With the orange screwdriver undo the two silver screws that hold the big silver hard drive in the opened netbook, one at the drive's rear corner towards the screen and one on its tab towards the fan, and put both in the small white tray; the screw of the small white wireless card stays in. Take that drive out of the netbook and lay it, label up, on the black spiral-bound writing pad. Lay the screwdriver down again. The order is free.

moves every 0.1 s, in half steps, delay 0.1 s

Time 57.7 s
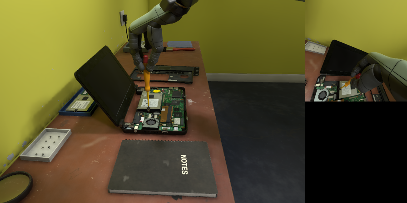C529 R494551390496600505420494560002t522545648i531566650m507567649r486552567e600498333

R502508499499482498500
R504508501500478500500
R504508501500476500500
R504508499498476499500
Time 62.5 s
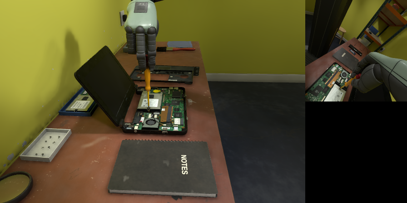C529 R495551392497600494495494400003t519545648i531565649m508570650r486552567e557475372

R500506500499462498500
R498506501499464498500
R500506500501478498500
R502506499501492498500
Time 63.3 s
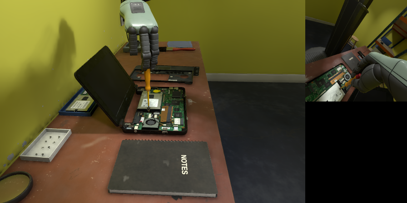C529 R494551392499600494523494403003t519545648i531565649m508570650r486552567e546464376

R502496499e503500497
R502494499t503517494i498493497m499488494e502494499
Rt502512496i498496498m499490495
Rt502511496
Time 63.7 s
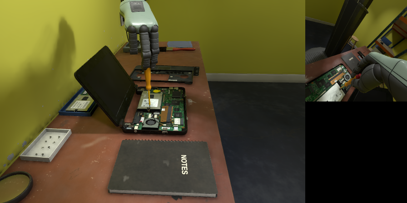C529 R494550392500600494523494403003t519545648i531565649m508570650r486552567e546464376

Rm500490495
hold
hold
R500498500500506500500
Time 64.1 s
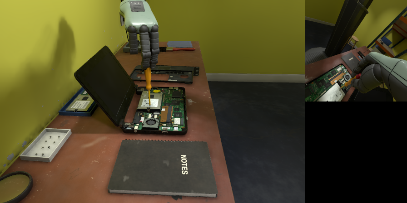C529 R494550392500600494523494403004t520545648i530566649m508569649r486552567e546463376

R500496500501514502500
R502496499500524500500
R504496499500536500500
R504498499500546500500
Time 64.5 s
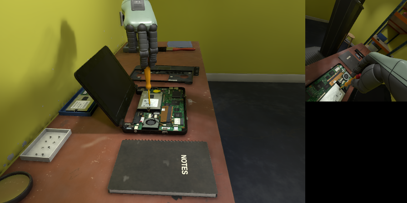C529 R494549392499600495509495401004t520545648i530566649m508569649r486552567e550467374

R504500499500554500500t501513496i499494498m500489495
R504500499500556500500t501515495i499493498
R503500497499556502500t502517494i498492497m500488494
R501502498499558502500
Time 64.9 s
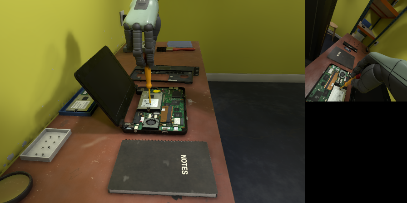C529 R495549392498600496469495405004t520545648i531566650m508570650r486552567e562478369

R501502498500558500500
R501500498500556500500
R501500498501556502500
R501502498501556502500
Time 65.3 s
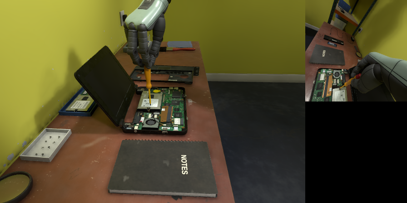C529 R495549392496600497431495428004t520545648i531566649m508569650r486552567e575487360

R501502498500556500500
R501500496500556500500
R499500496502556499500
R499502498502556499500
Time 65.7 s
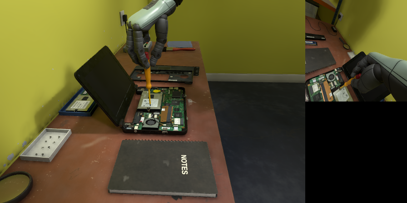C529 R495549391495600498407495464004t520545648i531566649m508569650r486552567e585493350

R499502498501556502500
R501500496501556502500
R501500496502556499500
R499502498502554499500
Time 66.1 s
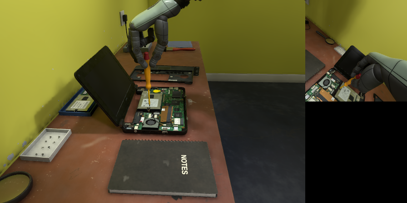C529 R495549391495600500400495506004t520545648i531566649m508569650r486552567e594496340

R498502499502552501500
R497500497502550499500
R497500497502550499500
R498500499502550499500
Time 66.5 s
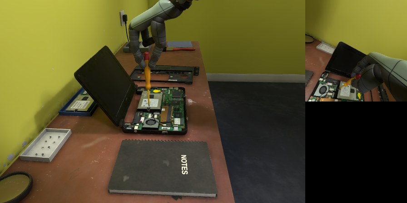C529 R495549390496600503411495545004t520545648i531566649m508569650r486552567e599497334

R499502498500548500500
R498502499500550500500
R498500499502552499500
R496498499502554499500
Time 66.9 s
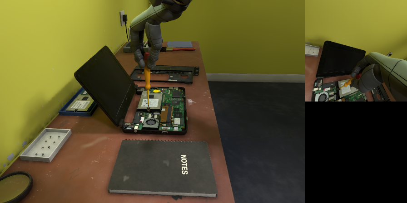C529 R495549390497600504434494575004t520545648i531566649m508569650r486552567e599497333

R496500499500554500500
R498502499499556498500
R498500501499556498500
R496500501499556498500
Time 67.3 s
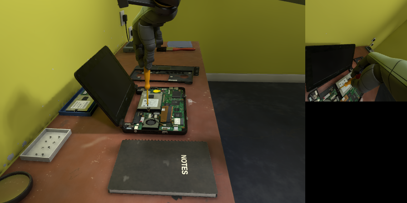C529 R494549390498600506471494595004t520545648i531566649m508569650r486552567e592496334

R496500499499558498500
R498500499499558498500
R498500501499556498500
R496500501498556499500
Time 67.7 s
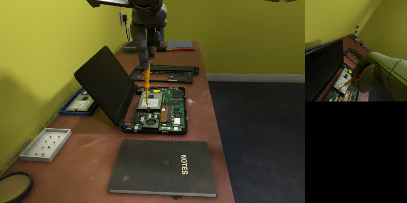C529 R494549390501600506514494599004t520545648i531566649m508569650r486552567e579493336

R496500501498558499500
R499500502499558498500
R499500502499556498500
R499498502498556499500
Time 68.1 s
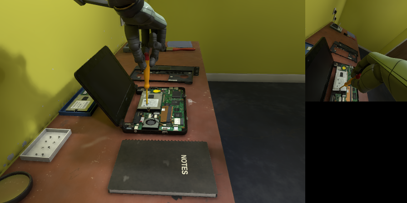C529 R493549390503600505555494584004t520545648i531566649m508569650r486552567e564487339

R499498502498556499500
R499498502498556499500
R501498502498558499500
R501500502498556501500
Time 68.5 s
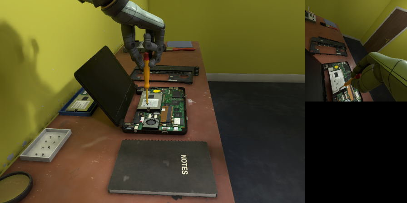C529 R493549391505600503585494553004t520545648i531566649m508569650r486552567e549478345

R499502502498548501500
R501502504498540499500
R501502502498528501500
R500502500500516500500
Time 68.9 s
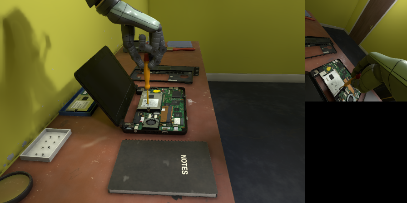C529 R493549391506600501598494521004t520545648i531566649m508569650r486552567e538467352

R500502500500506500500
Rt501511497i499496499m499491496
R502500499498500501500
Rm499490495
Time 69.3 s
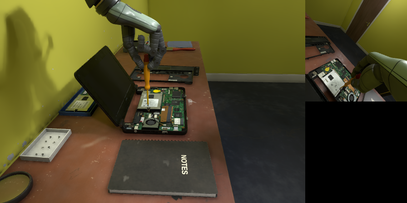C529 R493550391505600501599495516004t520545648i531566650m508569650r486552567e536465354

R500500500
R498500499497500497500
R497500497
R498500499498500499500t500512496i498494498m500490495
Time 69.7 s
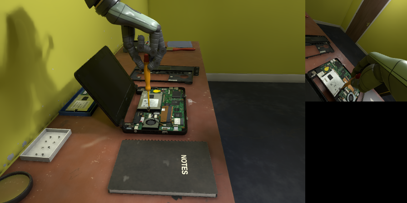C529 R493550391507600499599494516004t521545648i531566650m507569649r486552567e535463355

Rt500511496i498495498
hold
R502498499
hold
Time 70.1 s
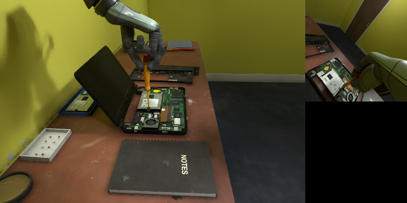C529 R493550391507600498598494516004t520545648i531566650m507569649r486552567e533461356

hold
hold
R499500504500498500500
R498500509500496500500
hold
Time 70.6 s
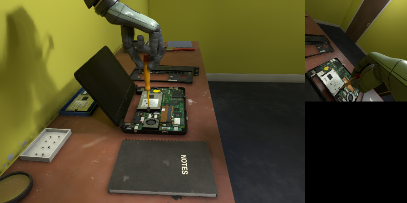C529 R493550391507600498598494517004t520545648i530566650m507569649r486552567e534462355

hold
hold
hold
hold
R499500496503502497500
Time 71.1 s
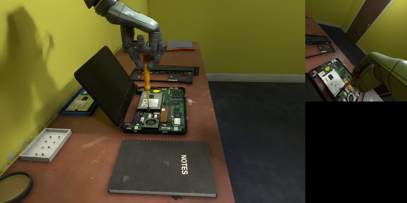C529 R492550392507600498598494518004t520545648i530566650m507569649r486552567e533461356

R498500492505504497500
R498498494t499512496i499494498
Rt499511496i499495498m500491496
hold
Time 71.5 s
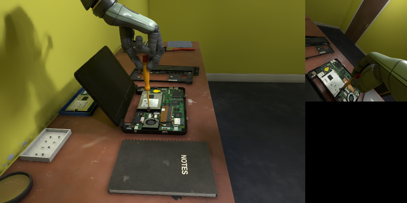C529 R492550391508600500598492516004t520545648i531566650m507569649r486552567e531459356

hold
hold
hold
R499500498502498499500
R500500500502496499500
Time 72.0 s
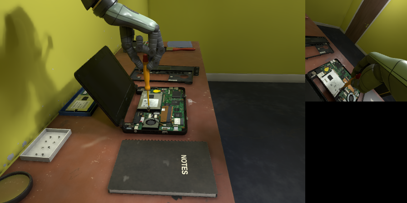C529 R492550391508600500598492516004t520545648i531566650m507569649r486552567e531459356

hold
hold
hold
hold
hold
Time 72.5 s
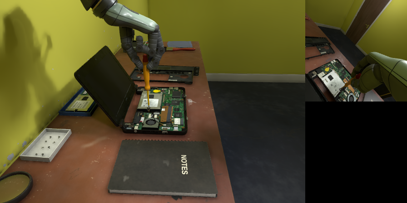C529 R492550391509600501598491518004t520545648i531566650m507569649r486552567e531459355

R502500499500504500500
R502500499500508500500
R500498500
hold
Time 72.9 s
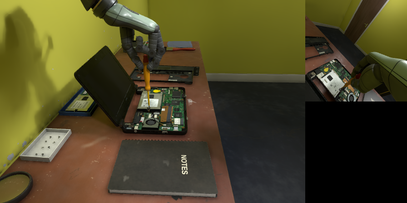C529 R492550391509600501599491514004t520545648i531566650m507569649r486552567e530458356

hold
hold
hold
R500500500500496500500
R498500499500492500500
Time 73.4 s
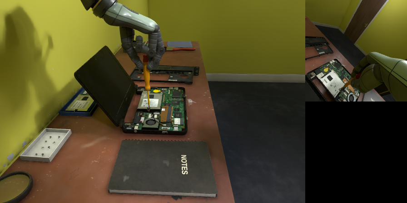C529 R492550391509600501599491515004t520545648i531566650m507569649r486552567e530458356

hold
hold
hold
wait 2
R501500502500504500500
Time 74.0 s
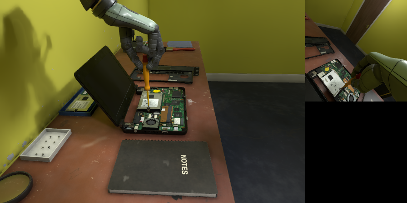C529 R492550391509600501598491518004t520545648i531566650m507569649r486552567e531459355

R501500502500508500500
Rt498512496i498495498
hold
hold
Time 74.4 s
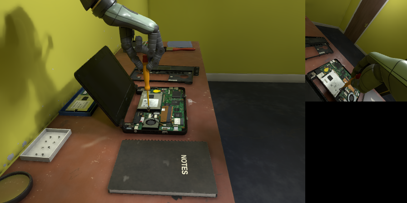C529 R492550391509600501599491514004t520545648i531566650m507569649r486552567e529456356

hold
hold
R499500498500496500500
R499502496500492500500
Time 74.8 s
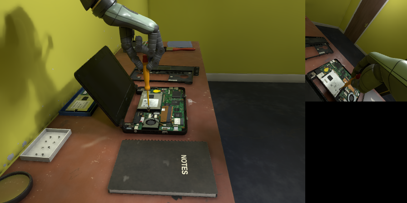C529 R492550391509600501599491515004t519545648i530566650m507569649r486552567e529456356

hold
hold
R500498500
hold
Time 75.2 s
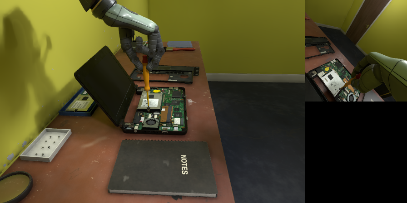C529 R492550390509600501598491518004t519545648i530566650m507569649r486552567e531459355

hold
R500504500
R502506499
hold
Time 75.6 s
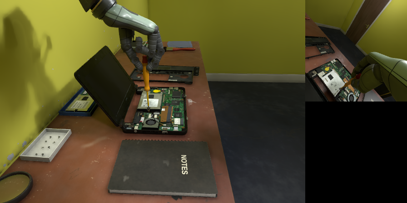C529 R492551391509600501598491518004t519545648i530566649m507569649r486552567e530458355

Rt499514495i499494498m501490495
Rt500516495i499493498m500489495
Rt500517494i498492497m500489495
hold
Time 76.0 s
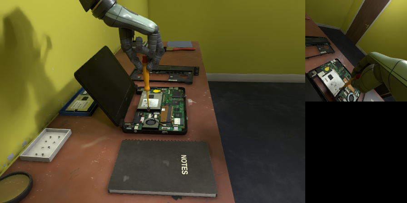C529 R492551390509600501598491518003t520545648i531566650m508569649r486552567e530458355

Rm500488494
R500504500498498501500m500489495
R500504500498492501500
R502504499500484500500
R501504498500474500500
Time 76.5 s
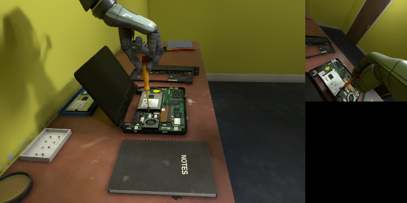C529 R492551391509600501598491520003t520545648i530566649m508569649r486552567e531459355

R501504496501468502500
R503504495502466501500
R503504497502464499500
R503504497500464500500
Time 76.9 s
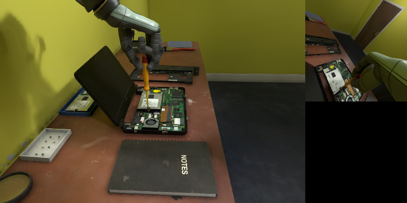C529 R492551390508600503591492541003t519545648i530566649m508569650r486552567e540470349

R501504498500464500500
R503504497502464499500
R503504497502464499500
R503504497500472500500
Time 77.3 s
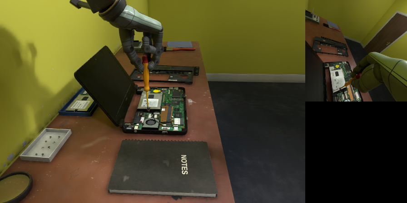C529 R492551390507600505577491564003t519545648i530566649m508569650r486552567e549478343

R502504499500480500500
R502504499500488500500
hold
R500504500
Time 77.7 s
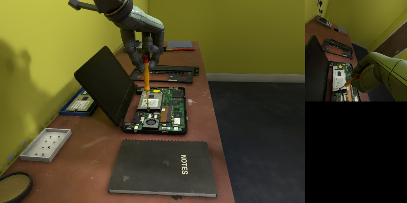C529 R492551389506600506565491575003t519545648i530566649m508569650r486552567e555482341

hold
hold
R500500500
R500496500500502500500
R500496500500508500500t500513495i499495498m500491495
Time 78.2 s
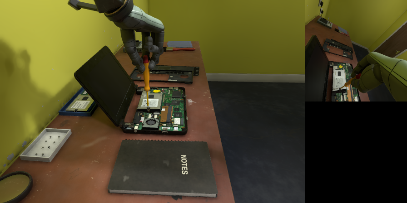C529 R492551389506600506565491575003t519545648i530566649m508569650r486552567e555482341

R501496502501516502500t499510497i499496499m500492497
R501498502501526502500
R501498502498534501500m500491496
R501498504498538501500t500511496i499495498m500490495
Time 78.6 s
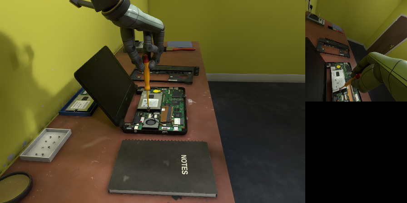C529 R492550390506600505576492564004t519545648i531566650m508570650r486552567e551480343

R501498504498536501500t500514495i498494498
R501498502498536501500t500516495m500489495
R501498502498538501500t500516494i498493497
R501500502498538501500
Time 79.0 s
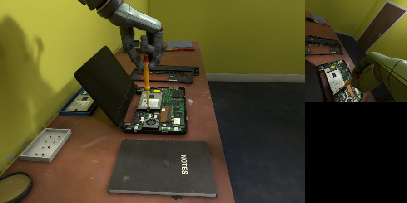C529 R493550390507600503591493540004t519545648i531566650m508569650r486552567e543473348

R501500504498536501500
R501498502500528500500
R501498502500520500500
R502498501498510501500t500513495i498495498m500491495
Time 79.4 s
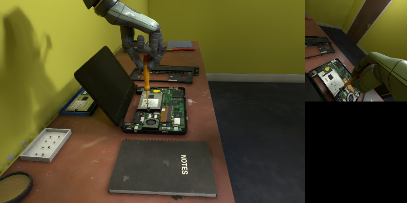C529 R493550391507600501598493517004t519545648i531566649m508569650r486552567e535464353

Rt500510497i499496499m500492496
hold
R499500498500500500500
Rm499491496
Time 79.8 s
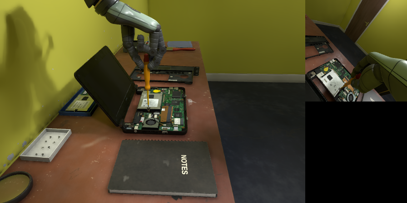C529 R493550391506600500599494514004t519544648i531566650m508570650r486552567e535463355

R500500500
hold
R502502501
hold
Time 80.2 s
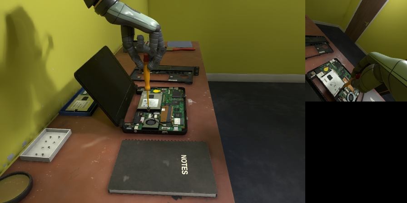C529 R493550391506600500599494514004t519544648i531566650m507569650r486552567e534463355

hold
R500500500
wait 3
R501500502
R499500504
hold
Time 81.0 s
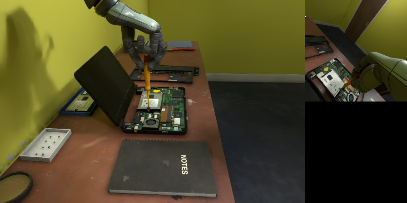C529 R493550391506600500599494514004t519544648i531566650m507569650r486552567e534463355

hold
hold
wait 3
R502498499
hold
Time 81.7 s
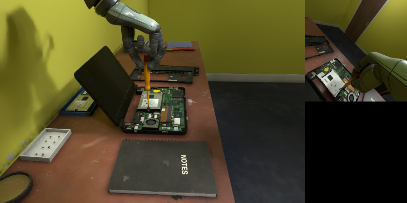C529 R493550391506600500599494514004t519544648i531566650m507569650r486552567e534462355

hold
R500500500
hold
hold
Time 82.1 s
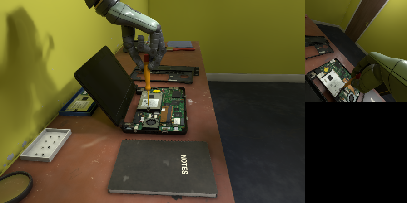C529 R493550391506600500599494514004t519544648i531566650m507569650r486552567e534462355

Rt501511496
hold
hold
hold
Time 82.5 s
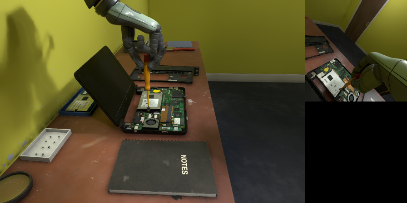C529 R493550391506600500599494514004t520545648i531566650m507569650r486552567e534462355

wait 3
R502500501
hold
hold
R502500499
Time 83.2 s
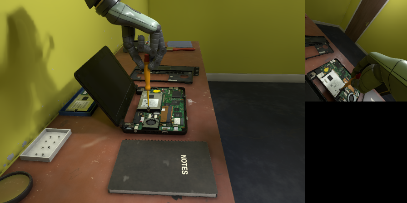C529 R493550391506600500599494514004t520545648i531566650m507569650r486552567e534463355

hold
hold
hold
R500504500
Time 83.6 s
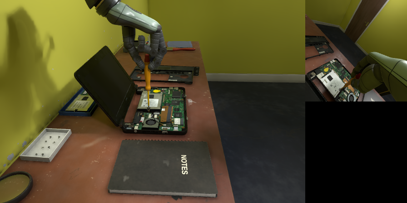C529 R493550391506600500599494514004t520545648i531566650m507569650r486552567e535463355

R500506500t501511497i498495498
R500504500
Rt501513496i498494498m500491496
Rt501515495i498493497m500490495
Rt501516494i498492497m500489495
